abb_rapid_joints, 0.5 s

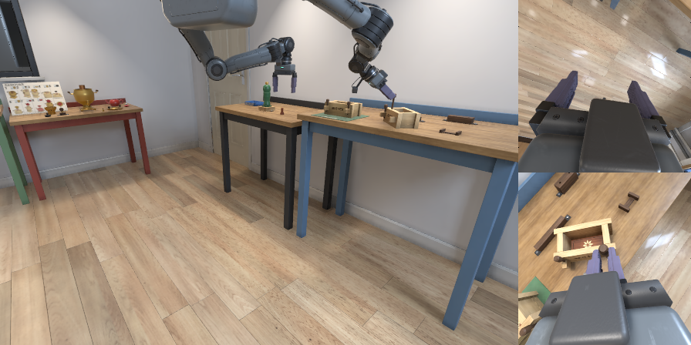R joints 31 53 -42 87 -41 -75 131, 563 -521 1004, 38 -65 -66, -87 -50 -1, 16. L joints 23 -8 -40 88 23 -112 19, 462 -34 1014, 0 0 -100, 0 -100 0, 94. Torso joints 577. Base. Camera -810 -761 1148, 76 53 -37, 57 -82 -1
T_ROB_R: MoveAbsJ [30.7,53.1,-42.3,86.5,-40.7,-74.6,131.5], vmax, fine, tool0;
T_ROB_R: g_MoveTo 15.8;
T_ROB_L: MoveAbsJ [22.7,-8.4,-40.3,88.1,22.7,-112.4,19.2], vmax, fine, tool0;
T_ROB_L: g_MoveTo 94.0;
Set_torso [577.0];
Set_base [0.0,0.0,0.0];

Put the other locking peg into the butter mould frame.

T_ROB_R: MoveAbsJ [33.1,54.0,-48.8,82.0,-33.4,-70.0,128.4], vmax, fine, tool0;
T_ROB_R: g_MoveTo 0.0;
Set_base [-0.1,0.1,0.0];
